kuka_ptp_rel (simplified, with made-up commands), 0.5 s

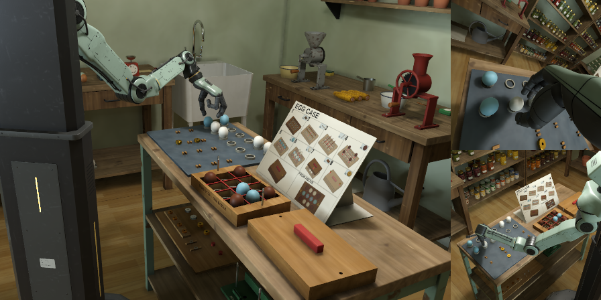R joints 26 39 68 -35 -92 63, 648 -399 107, -1 0 -100, -8 -100 0, 46, tips 19 23 148, 30 88 150, 8 88 150, -13 49 79. Torso joints 709. Base. Camera -1223 -587 674, 93 6 -37, 8 -100 4

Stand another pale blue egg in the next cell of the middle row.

PTP_REL {A1 -3.77, A2 8.68, A3 -18.36, A4 -1.01, A5 6.05, A6 8.25}
GRIP(46.0)
